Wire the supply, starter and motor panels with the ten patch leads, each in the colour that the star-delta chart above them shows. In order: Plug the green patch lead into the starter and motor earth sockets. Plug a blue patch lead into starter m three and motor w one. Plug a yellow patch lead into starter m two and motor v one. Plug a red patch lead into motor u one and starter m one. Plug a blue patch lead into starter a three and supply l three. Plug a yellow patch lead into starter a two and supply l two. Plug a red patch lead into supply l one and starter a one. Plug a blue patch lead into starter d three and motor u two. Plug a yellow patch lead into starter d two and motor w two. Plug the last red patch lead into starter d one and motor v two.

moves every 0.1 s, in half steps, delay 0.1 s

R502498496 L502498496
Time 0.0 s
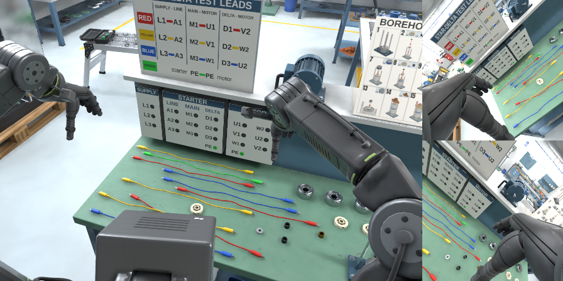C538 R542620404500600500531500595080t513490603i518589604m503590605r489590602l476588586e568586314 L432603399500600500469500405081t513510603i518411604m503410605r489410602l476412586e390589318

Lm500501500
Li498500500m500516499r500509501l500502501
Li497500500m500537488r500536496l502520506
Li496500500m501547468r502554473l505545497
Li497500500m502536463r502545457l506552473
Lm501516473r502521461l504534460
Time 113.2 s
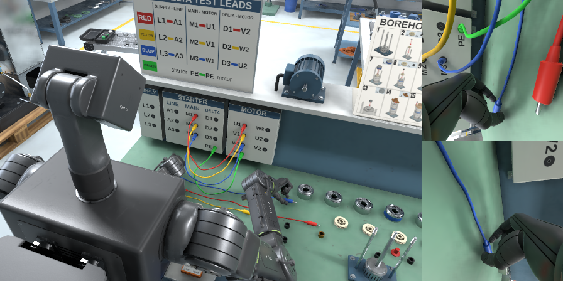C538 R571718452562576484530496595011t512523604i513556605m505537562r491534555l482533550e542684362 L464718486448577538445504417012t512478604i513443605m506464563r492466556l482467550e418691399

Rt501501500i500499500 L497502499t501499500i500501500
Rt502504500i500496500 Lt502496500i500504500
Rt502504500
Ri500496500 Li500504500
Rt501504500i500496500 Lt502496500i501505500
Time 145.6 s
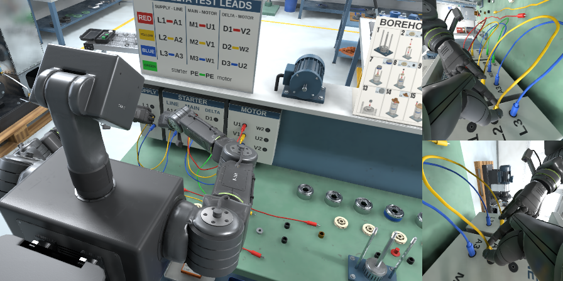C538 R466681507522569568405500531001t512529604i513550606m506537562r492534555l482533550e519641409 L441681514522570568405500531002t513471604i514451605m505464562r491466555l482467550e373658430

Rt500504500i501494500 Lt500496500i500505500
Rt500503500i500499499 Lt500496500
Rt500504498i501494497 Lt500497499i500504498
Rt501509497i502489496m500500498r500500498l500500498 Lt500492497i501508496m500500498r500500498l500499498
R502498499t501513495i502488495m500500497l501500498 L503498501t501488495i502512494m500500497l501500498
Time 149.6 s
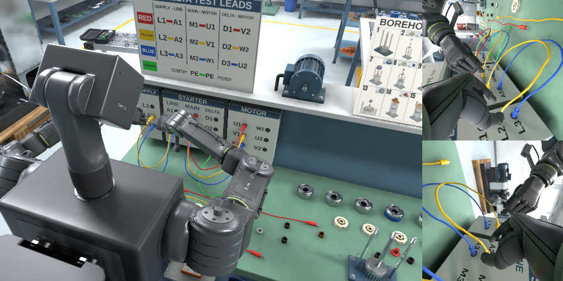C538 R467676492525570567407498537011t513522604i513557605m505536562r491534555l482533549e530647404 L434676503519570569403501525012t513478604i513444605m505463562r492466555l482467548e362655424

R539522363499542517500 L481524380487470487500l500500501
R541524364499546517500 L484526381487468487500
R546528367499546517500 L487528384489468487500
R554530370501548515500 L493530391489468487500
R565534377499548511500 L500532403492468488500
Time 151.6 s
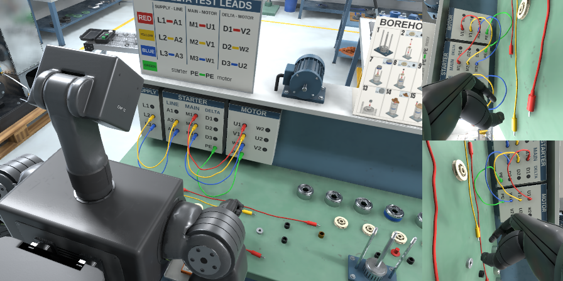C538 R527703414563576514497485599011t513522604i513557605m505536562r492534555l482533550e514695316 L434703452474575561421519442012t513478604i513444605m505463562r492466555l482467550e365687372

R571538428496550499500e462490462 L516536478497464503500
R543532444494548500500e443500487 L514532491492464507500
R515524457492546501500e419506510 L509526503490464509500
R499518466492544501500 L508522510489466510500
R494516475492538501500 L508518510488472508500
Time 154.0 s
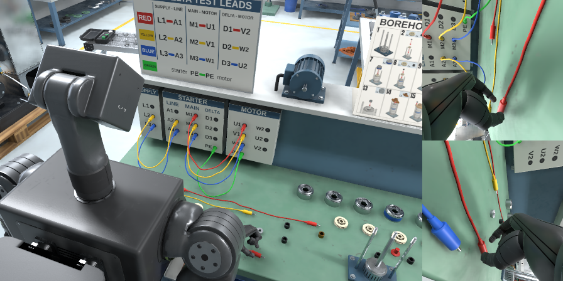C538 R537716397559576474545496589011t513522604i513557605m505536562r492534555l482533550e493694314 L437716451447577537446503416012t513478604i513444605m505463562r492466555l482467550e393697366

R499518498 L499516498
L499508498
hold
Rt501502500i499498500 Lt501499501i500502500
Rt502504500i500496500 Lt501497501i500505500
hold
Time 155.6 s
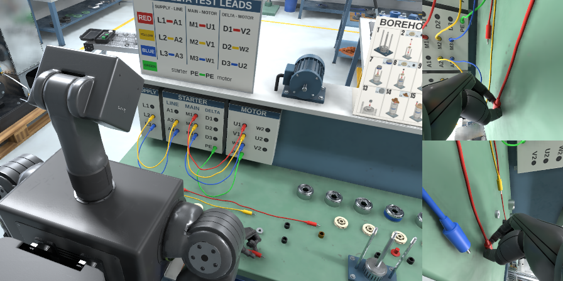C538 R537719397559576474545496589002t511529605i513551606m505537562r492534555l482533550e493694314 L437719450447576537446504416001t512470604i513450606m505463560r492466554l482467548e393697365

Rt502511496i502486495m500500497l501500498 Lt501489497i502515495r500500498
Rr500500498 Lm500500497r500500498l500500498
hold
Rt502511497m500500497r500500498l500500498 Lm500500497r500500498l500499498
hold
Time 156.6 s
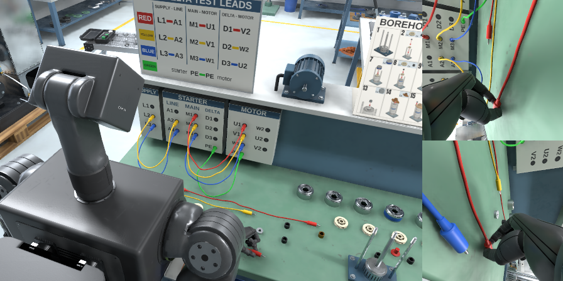C538 R537717398560576475545495589001t512530604i513550606m505537555r492534549l482533544e493694314 L437717450448576538446505416001t512471605i513450606m506463554r492466548l482466543e393697365

R463426565511470490500t501505498i501494498m500501500l500501500 L499426523518524496500t501494498i501508498m500500501r499499500l500500501
R452432579511460488500t501506498m500500501r500501501l500500502 L499432534515530501500t501493498m500501502r500499501
R444438586509454489500t501507498i501493498m500499502 L499438542514534504500i501507498m500501503r500500502
R443442590507452489500t501509498i501492498 L500440544514536504500t501491497i501508497
R443442590507452489500t501510497i501491497 L498442545512536504500t502490497i502510497m500500501
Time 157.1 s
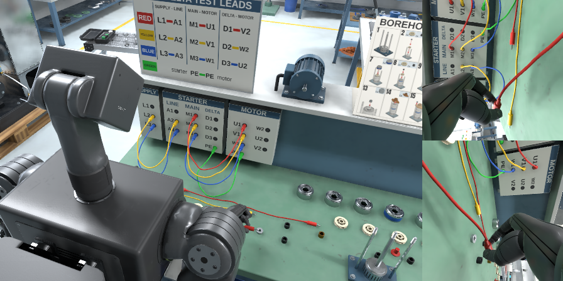C538 R530703412568573493525485596002t512529604i513550606m505537555r492535549l482534545e495696321 L438704456457572554434516427002t512472605i513451606m506463555r492465549l482465544e386696370

R443442590507452489500i502490497m500500499r500500499l500500499 L498440545512536504500t502489497i502511497m500500499r500499499
R441442589507450489500t502511496i502488496m500501498r500501498l500501498e539508567 L498442545512538504500t502488497i502512496m500499498l500500499
R441442589507450489500t502512496i502488496 L498442545514538504500t502487496i502513495r500499498
R443442588507450489500 L497442543514538504500i502514495
R445442590509450489500m500500499 L497440543512536504500i502513495m500500499
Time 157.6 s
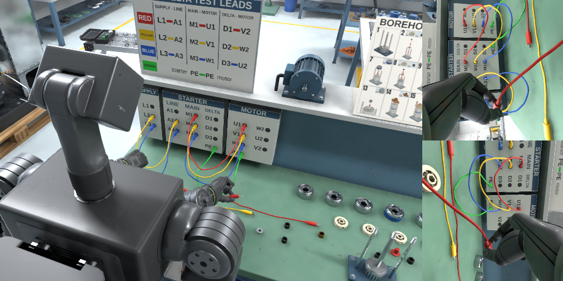C538 R518691432571567520490481598001t512529604i513550606m505538554r492536548l482535543e501698335 L438692466471566570417519448002t512471605i513451606m506462554r492464548l482465544e374690383

R443442590507450489500 L498440545512536504500l500499499
R443444590507450489500 L499442547510538505500
R438446592503450491500e556476599 L498446551508538506500
R434450593500448494500e570464610 L499452553504538507500
R428458593494450496500e583448622 L498458558498538507500
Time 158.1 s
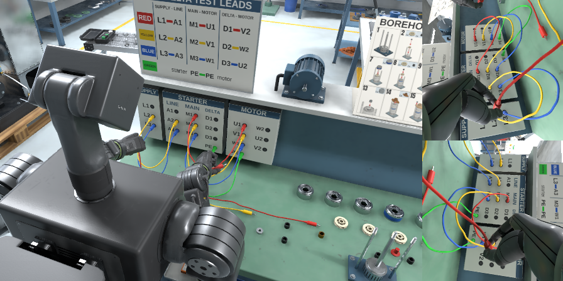C538 R507681450566561544460479589001t512529604i513550606m505538553r492536547l482535543e509696353 L438681475487559579406519471002t512471605i513451606m506462553r492464547l481465543e361678398

R424466595487450498500e586430632 L499466559492536509500
R421474593483452499500e581412636 L496472565487534511500
R419478592478454499500e569396633 L497476566485534511500
R418480590478454499500e555382627 L495476567483534512500
R418480590477454501500e535372619 L497476566483532512500
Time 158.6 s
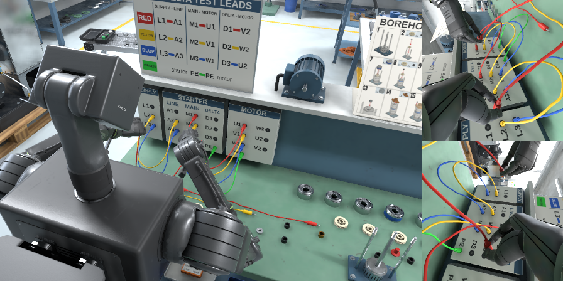C538 R489673473548563561429488569001t512529604i513550606m505538553r492536547l482535543e524682379 L439674489505563578401510498002t512471605i513451606m506462553r492464547l481465542e355661413

R420478590477454501500e503380604 L498476564484532514500
R423478591477456501500 L500476563483534512500
R425478586480458502500 L502478558485534511500
R430480576484462501500e442406568 L502480552486530509500
R445484562488468502500e451410554 L506484544490524508500
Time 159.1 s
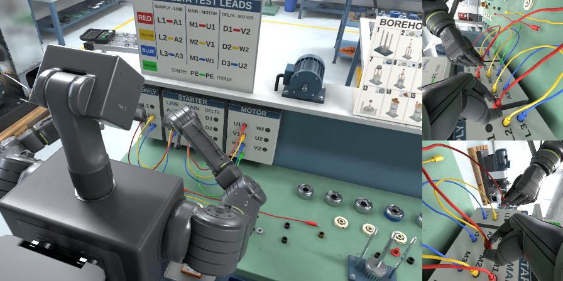C538 R472670492530572562411498545001t512529604i513550606m505538553r492536547l482535543e523659400 L438670503515573567402502520002t512471605i513451606m506462553r492464547l481465542e362652426

R468490551492478503500e463420542 L509490539494516506500
R491494543e472436530 L512496536
R504498539e477446525 L513500534
R510500530e482460516 L511502528t501490497i501509497
Re485478511 L508502516500500500500t502489497i502510497
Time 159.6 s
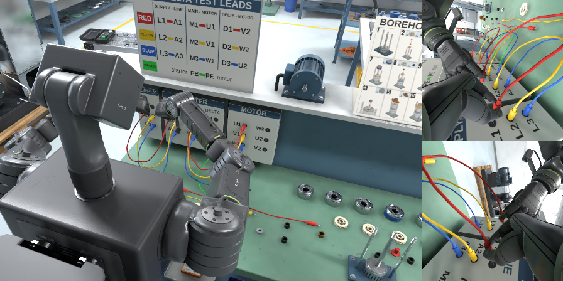C538 R464669504520576561405500531001t512529604i513550606m505538553r492536547l482535543e516644409 L440669512520577561405500531002t512471605i513451606m506462553r492464547l481465542e372650433

R506498506500500500500t502510497i502490497 Lt501492498i501507498l501501501
Rt501507498i501493498 L501498497i501507498m500500502r500501501l501501502
R501498496t501506498i501494498m500500502r500499501l501499501 Lt501493498m500501502r500501502
Rr500499502l501499502 Lm500501503l500501502
Rm500499503
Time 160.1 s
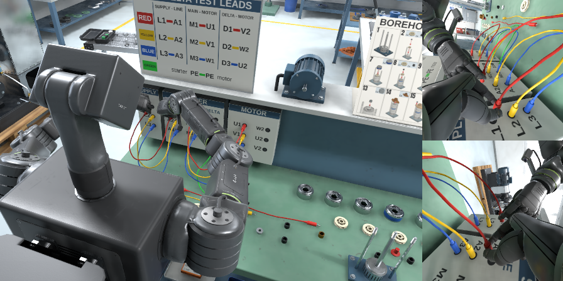C538 R465669507520576561405500531002t512529604i513550606m505538553r492536548l482535543e515641410 L441669515520577561405500531002t512472605i513451606m506463554r492465548l482466544e374649435

hold
R503498495
R502496493 L503496495
hold
hold
hold
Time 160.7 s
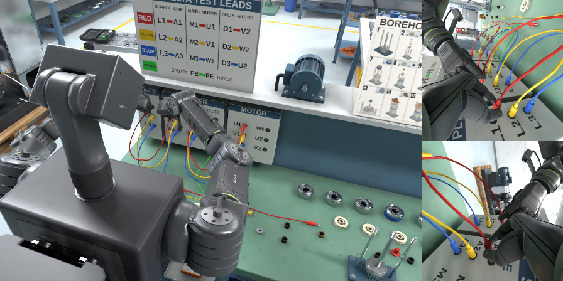C538 R465669507520576561405500531001t512529604i514550606m505537556r492535549l482534545e515641410 L441669514520577561405500531002t512472605i513451606m506463556r492465549l482466545e374649435

hold
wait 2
R504500501496504501500 L504498501498496501500
R506500504492506503500e484480508 L508498504494492502500
R506498506 L509498508
R506498506 L507498508
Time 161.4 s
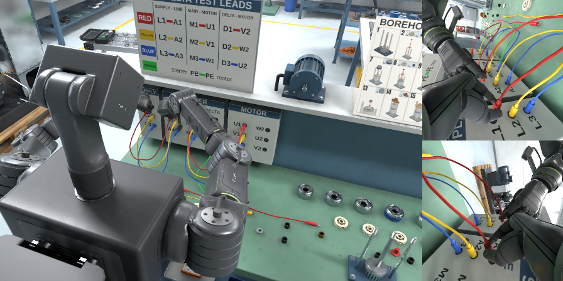C538 R466669507521578559406500533001t512529604i514550606m505537556r492535549l482534545e514640410 L441669515518578560404500529002t512472605i513451606m506463556r492465549l482466545e375649435

R506498506e487482506 L505496509
R506498506e487480506 L504496507500498500500
hold
hold
hold
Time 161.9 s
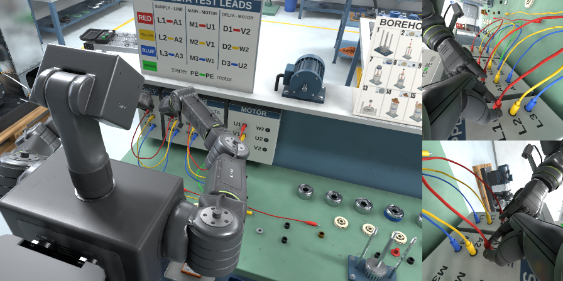C538 R466669509521579558406500533001t512529604i514550606m505537556r492535549l482534545e513637411 L442669517517579560404500527002t512472605i513451606m506463556r492465549l482466545e377648436

R501498497
hold
hold
hold
hold
R504498499496500501500t502509498i501491498 L503498501t501490497i501509497
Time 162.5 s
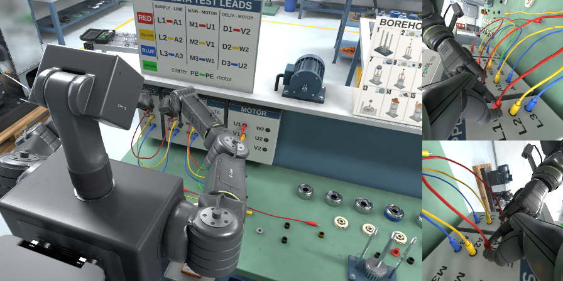C538 R466669509521579558406500533001t512529604i514550606m505537556r492535549l482534545e513636411 L442669517517578560404500527002t512472605i513451606m506463556r492465549l482466545e377648437

R504496501i501491497m500501499 L503498503502502499500t501489497i501510497m500499499l500499499
R504496505r499500499l500500499e482482504 L504498507m500499498r499499499
R505498509t501511497i501489496m500501498r499501498e480480504 L505498509t502488496i502511496
Rt501513496i502488496m500500498 Lt501487495i502513495m500500498r500499498l500500499
Rt500515495i502486495l500501499 L503500508501500502500t501485495i503515495
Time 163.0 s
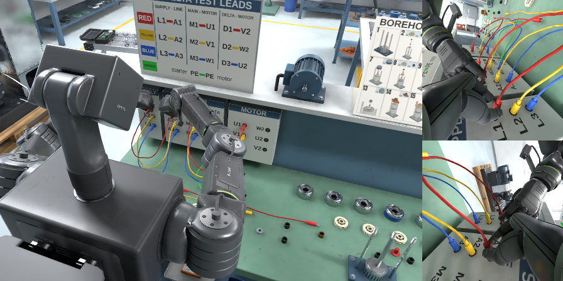C538 R466668510520580557406500533002t514529605i513550606m505538555r491535549l482534544e511634412 L442669518518578560404500528002t513471605i513451606m506462555r491464549l482465544e379648437

Rt500517494i503484494r500500499 Lt500483494i503516494
Rt500518493i503482493m500500499 Lt500482493i503518493m500500499l500499499
Rt501519492 L503500501500500500500t501480492i502520491
R503498497
Rt500518493i497482492 Lt501481493
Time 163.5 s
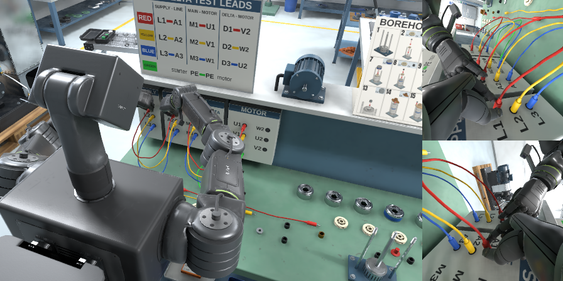C538 R467669511520580557406500534001t514530604i519549606m505538553r491536547l482535543e510633412 L442669519517578560404499528001t513470604i515451606m506462553r492464547l481465543e379648438

Li501519492
Rt501517493i497481491
hold
hold
Rt503518493i504482493 Lt502486495i500514494
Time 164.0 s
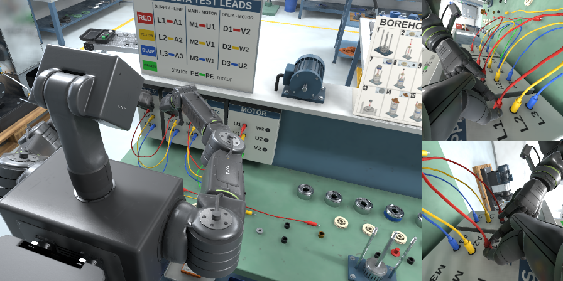C538 R467669511520580557406500533001t513530604i513549606m505538553r491536547l482535543e510633412 L442669519517578560404500528001t512471605i516451606m506462553r492464547l481465543e379648438

Lt501491497i499509497
Lt502488496i500511496
Rt502516494 Lt501486495i501513495
Rt503518493i491482491 Lt501484494i502515494
Rt505518493i492482491 Lt501483494i502517494
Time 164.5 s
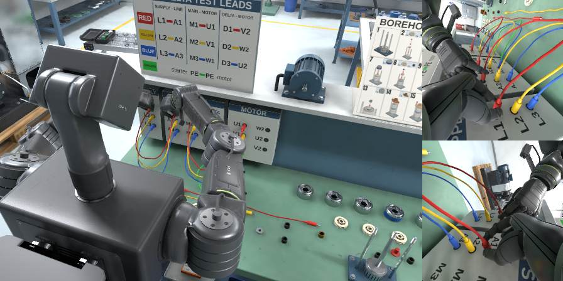C538 R467668511521580557406500534000t513530604i526546605m505538553r491536547l482535543e510633412 L443669519517578560404500528002t513471605i514451606m506462553r492464547l481465543e379648438

Lt501481493i502519493
Rt506518493i498482492 Lt501486495i501515495
Ri503484494 Lt501488496i500513495
Rt503518493i501486494 Lt501490497i497511496
Rt502513496i496489495l500500499 Lt502488496i501513495
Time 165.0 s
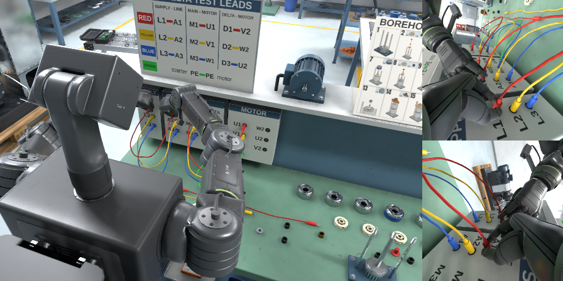C538 R467669511520580557406500533001t516529604i519548606m505538553r491536547l482535543e510633412 L442669519517578560404500528001t513470604i515451607m506462553r492464547l481465543e379648437

Rt501509497i498491496 Lt502486495i502515494
Rt501510497i501489497 Lt502484494i503517493
Rt501513495i501488496 Lt502482494i502518493
Rt501515495i502486495 Lt502481493i503520492
hold
